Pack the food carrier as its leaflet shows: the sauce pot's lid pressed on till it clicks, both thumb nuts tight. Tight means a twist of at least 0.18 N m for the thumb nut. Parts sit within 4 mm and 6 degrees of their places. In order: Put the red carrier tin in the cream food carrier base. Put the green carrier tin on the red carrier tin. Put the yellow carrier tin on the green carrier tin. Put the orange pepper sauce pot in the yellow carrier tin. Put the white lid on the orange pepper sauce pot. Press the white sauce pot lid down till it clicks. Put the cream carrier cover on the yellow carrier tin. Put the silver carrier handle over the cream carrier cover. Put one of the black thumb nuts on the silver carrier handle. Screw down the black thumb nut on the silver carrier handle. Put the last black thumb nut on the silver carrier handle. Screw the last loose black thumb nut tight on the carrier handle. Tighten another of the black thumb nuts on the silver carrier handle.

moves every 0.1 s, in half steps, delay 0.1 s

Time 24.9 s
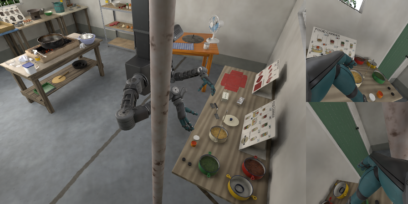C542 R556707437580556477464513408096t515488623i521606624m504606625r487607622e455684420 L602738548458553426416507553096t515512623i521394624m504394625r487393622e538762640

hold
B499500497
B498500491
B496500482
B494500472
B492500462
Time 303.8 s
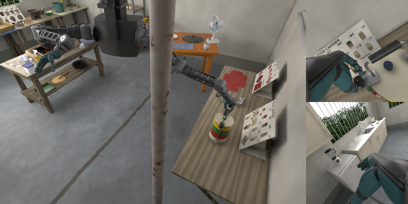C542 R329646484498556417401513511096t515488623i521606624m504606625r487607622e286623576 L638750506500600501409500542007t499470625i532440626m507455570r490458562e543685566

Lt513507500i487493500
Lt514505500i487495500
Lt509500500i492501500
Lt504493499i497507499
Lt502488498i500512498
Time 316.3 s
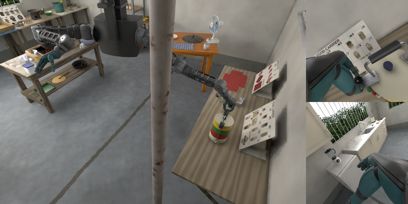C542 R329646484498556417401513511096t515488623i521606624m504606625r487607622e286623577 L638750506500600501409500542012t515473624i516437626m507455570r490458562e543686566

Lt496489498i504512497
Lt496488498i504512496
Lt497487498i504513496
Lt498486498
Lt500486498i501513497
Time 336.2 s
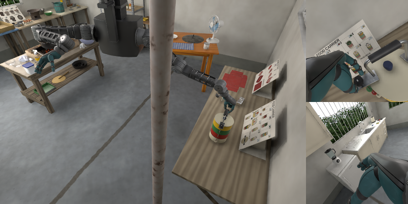C542 R329646484498556417401513511096t515488623i521606624m504606625r487607622e286623576 L638750506500600501409500542014t506474625i523434626m507456571r490458562e543686566

Lt513503500i488497500
Lt507497499i494504499
Lt503490499i500510499
Lt501487498i502513498
Lt498490498i502512498
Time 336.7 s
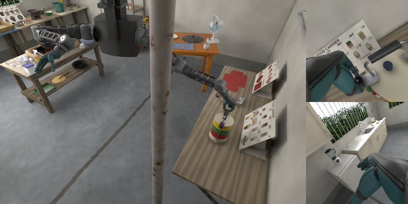C542 R329646484498556417401513511096t515488623i521606624m504606625r487607622e286623576 L638750506500600501409500542011t515472624i515436626m507456571r490458562e543685566

hold
Lt496490498i503512497
Lt496489498i505512497
Lt495488498i505512497
Lt494487498i504512497
Lt494486498i503512497
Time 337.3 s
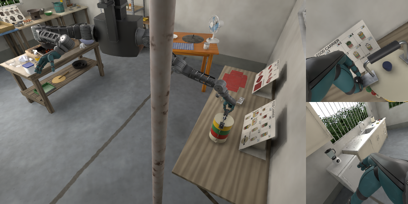C542 R329646484498556417401513511096t515488623i521606624m504606625r487607622e286623577 L638750506500600500409500542009t511471625i522439626m507456571r490458562e543686566

Lt495485498i502512497
Li500511497
Lt499490498i500507498
Lt496499499i503499500
Lt492503499i506494501
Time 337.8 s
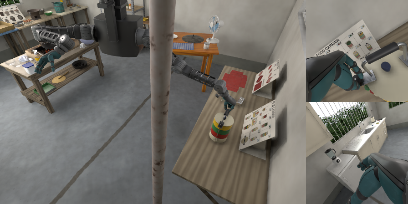C542 R329646484498556417401513511096t515488623i521606624m504606625r487607622e286623576 L638750506500600501409500542000t504465625i528447625m507456571r490458562e543686566

Lt493504499i505492501
Lt500507500i500491501
Lt508509500i492491500
Lt514508500i487493500
Lt501500500i499500500
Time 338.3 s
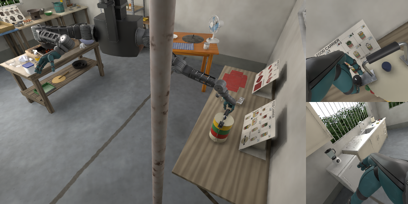C542 R329646484498556417401513511096t515488623i521606624m504606625r487607622e286623576 L638750506500600501409500542016t509476624i522433626m507456571r490458562e543686566

Lt500499500i500499500m500500501
Lt506501500i494497500m500501504r500501504
hold
L500498500500498500500t506504500i494495500r500501503
L500488500500492500500t502503500i498497499
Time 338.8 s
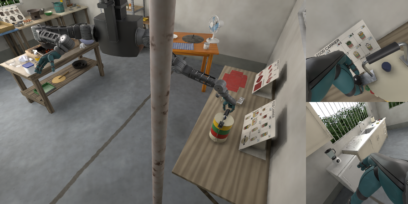C542 R329646484498556417401513511096t515488623i521606624m504606625r487607622e286623577 L638750506500600501409500542019t514476624i517429626m507457574r490460566e543686566

L500480500500484500500i498498499
L500480500500474500500
L500488500500466500500i499500500
L499492498501462502500
L500496500501460502500
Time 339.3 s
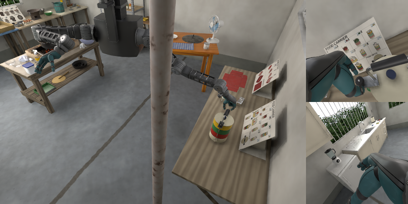C542 R329646484498556417401513511096t515488623i521606624m504606625r487607622e286623576 L638746506499600501401499514021t515478624i515427625m507457574r490460566e541687563

L500494500500460500500
L500496500502462499500
L500494500502462499500
L502494499500462500500
L500496500501468502500
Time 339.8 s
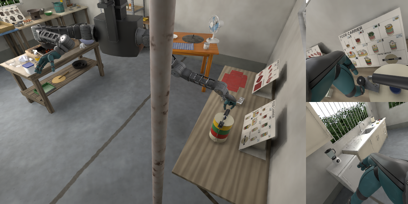C542 R329646484498556417401513511096t515488623i521606624m504606625r487607622e286623576 L638744506500600501402500479021t515478624i515427625m507457574r490460566e541687555

L500498500501478502500
hold
L500500500502496499500
L500500500
L500498500500500500500
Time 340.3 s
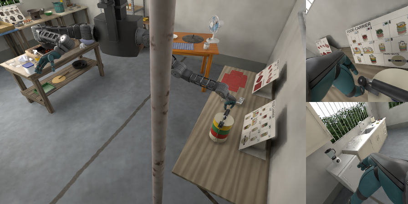C542 R329646484498556417401513511096t515488623i521606624m504606625r487607622e286623576 L638744506499600502404500471021t515478624i515427625m507457574r490460566e541686552

hold
hold
hold
Lt500505501i501494501m499500505
Lt500515502i500483502m498493525
Lt500526500i503475500m497468544
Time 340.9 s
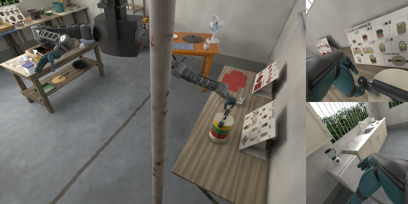C542 R329646484498556417401513511096t515488623i521606624m504606625r487607622e286623577 L638744506499600501404500472032t515485626i515419627m507456584r490460566e541686552

Lt500527497i507478498m497446541
Lt500519497i506484497m499454523
Li505492498m504471504
Lm503485499
Lm502491500
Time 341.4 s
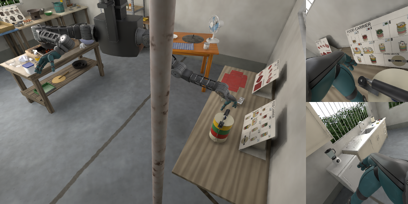C542 R329646484498556417401513511096t515488623i521606624m504606625r487607622e286623577 L638744506499600501404500472096t515512623i523395624m505398625r490460566e541686552

Lm501496500
hold
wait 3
L500504500t500498501i500501501m500502500
L507514502t500483501i500516501m500513500
L511526503501500497500
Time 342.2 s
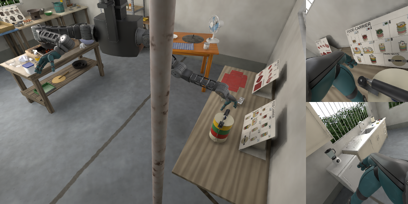C542 R329646484498556417401513511096t515488623i521606624m504606625r487607622e286623577 L639745506499600501404500472094t515509624i523400625m506398625r490460566e542686551

L509528503t500488500i500512500m500512500
L503524501t501495500i501511500m500512500
L502514499t500500498i500512500m500512500
Lt500498498i500512500m500512500
Lt500490500m500512500
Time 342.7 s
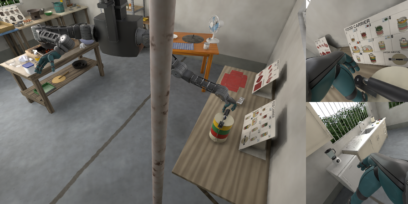C542 R329646484498556417401513511096t515488623i521606624m504606625r487607622e286623577 L640750506500600502404501472057t515494624i523424625m506421625r490460566e542685549

Lt500488500i500505500m500505500
Lt500489500i500504500m500505500
Lt500500499i500502500m500501500
Lt501492499i500507499m500507499r500500499
Lt500496500i500505500m500505500r500500501
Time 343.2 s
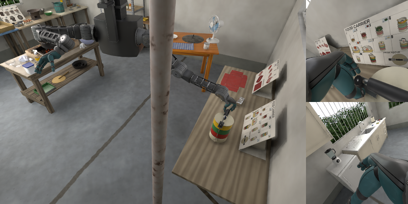C542 R329646484498556417401513511096t515488623i521606624m504606625r487607622e286623577 L640750506500600502404501472039t515483624i524429625m506428625r490460566e542685549

Li500504500m500504500
Lt499497500i500504500m500504500r500500501
Lt500496500i500504500m500504500
Lt500496500i500504500m500504500
Lt500496500i500504500m500504500
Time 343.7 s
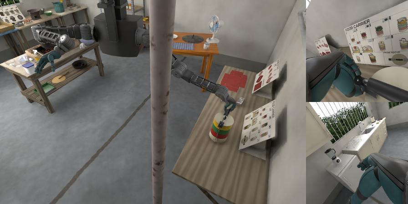C542 R329646484498556417401513511096t515488623i521606624m504606625r487607622e286623576 L640750506500600502404501472025t515476624i524436625m506435625r490460567e542685550

Lt500496500i500499500m500504500
Lt500496500i500499500m500499500
Lt501491498i499506498m500504498r500500499
Lt502480494i498512497m499510496r500500497
Lt502477492i498514496m499513495
Lt502476492i498514496m499513495r500500497
Lt502476491i498514495r500500497
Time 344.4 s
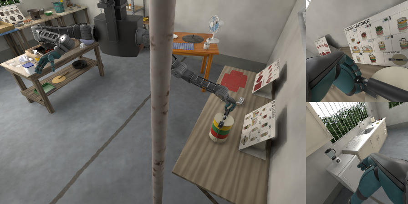C542 R329646484498556417401513511096t515488623i521606624m504606625r487607622e286623577 L640750506501600502404501472019t515472624i523438625m506438625r490460563e542685549

Lr500500497
Lt502477492i498513496r500500497
hold
L498500501500508500500t501477492r500499497
L498500501500520500500
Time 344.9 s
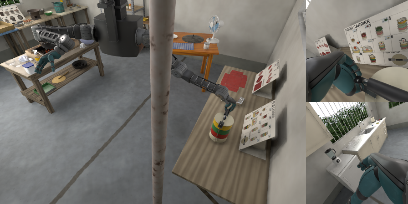C542 R329646484498556417401513511096t515488623i521606624m504606625r487607622e286623576 L640750506501600502404501472019t516472624i524438626m505438625r490460559e542685550

L500500500500528500500
L500500500500532500500i498513495r500499498
L499500498500532500500t501475491i498514495
L499500498500530500500t500474491m501512495r500499499
L499500498499530498500t500471489i497516494m501513494
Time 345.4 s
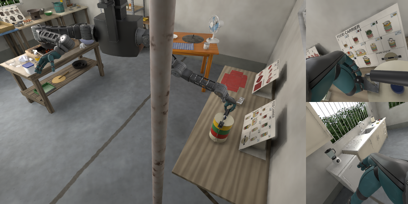C542 R329646484498556417401513511096t515488623i521606624m504606625r487607622e286623576 L640750506501600502400501501017t517471624i524439626m505439625r490458556e542687557

L499498498499532498500t500468487i497517493m500515493r500499500
L499498498500526500500
L499498498498518501500
L499498498498512501500
L499498498500510500500
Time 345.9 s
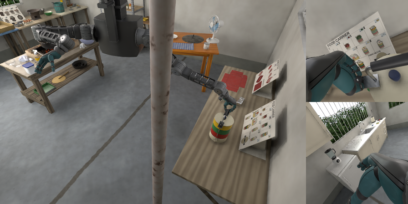C542 R329646484498556417401513511096t515488623i521606624m504606625r487607622e286623577 L640750507501600501402501521017t517471624i524439625m505439625r490457556e542687562

L499498496500510500500
L499498496500510500500
L499498498500510500500
L499498498500512500500
L499498498500512500500
